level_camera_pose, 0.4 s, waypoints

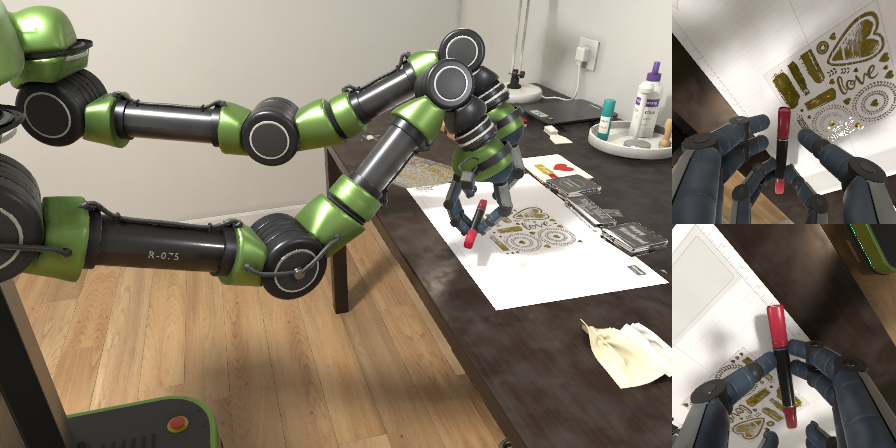R 209 438 784, -3 100 5, -91 -4 40, 9, tips 0 -15 145, 12 11 147, -12 11 146. L 244 412 860, -8 99 -7, 91 4 -41, 28, tips 0 22 145, 12 -22 146, -12 -22 146. Camera 1252, -2 48 88, 100 4 0
R552610446497600505409496540009t500500500i500500500m500500500 L561603465492599493591504459028t500500500i500500500m500500500

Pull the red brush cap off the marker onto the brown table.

R552610446497600505409496540000t500524488i500481491m500481491 L560609464492600494591505460018t500495500i500505500m500505500
